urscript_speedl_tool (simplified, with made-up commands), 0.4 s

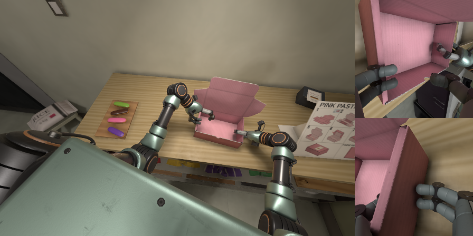R 350 677 368, -34 73 59, 90 43 0, 14, tips 0 -20 128, 12 11 128, -12 11 127. L 149 593 390, 65 74 -19, 70 -67 -23, 48, tips 0 33 129, 12 -32 131, -12 -32 131. Base. Camera 697, 0 82 57, 100 0 0

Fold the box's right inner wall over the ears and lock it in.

right: speedl(in_tool([-0.011, 0.006, 0.015, -0.01, 0.28, -0.15]), a=5)
right: rq_move(254)
right: set_thumb([0.000, 0.000, 0.000])
right: set_index([0.000, 0.000, 0.000])
right: set_middle([0.000, 0.000, 0.000])
left: speedl(in_tool([-0.001, -0.001, -0.001, 0.00, 0.00, 0.00]), a=5)
left: rq_move(130)
left: set_thumb([0.000, 0.000, 0.000])
left: set_index([0.000, 0.000, 0.000])
left: set_middle([0.000, 0.000, 0.000])
set_base([0.001, 0.000, 0.001])
